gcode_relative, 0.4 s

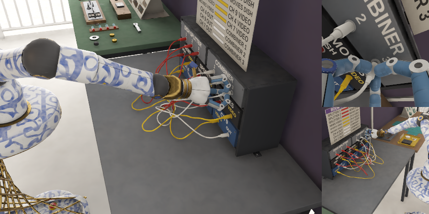R 772 -222 1041, 96 -1 -28, 13 -87 48, 8, tips 0 -14 131, 6 3 128, -12 7 131. Base. Camera 316 -970 1628, 23 76 -60, 96 -30 -1

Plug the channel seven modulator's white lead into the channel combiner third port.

G91 G1 X-5.0 Y0.5 Z-1.3 A0.0 B0.0 C0.0 S8.3
M100 (thumb) 1.0 -9.0 5.0
M100 (index) 2.3 0.4 0.3
M100 (middle) -9.9 6.3 6.8
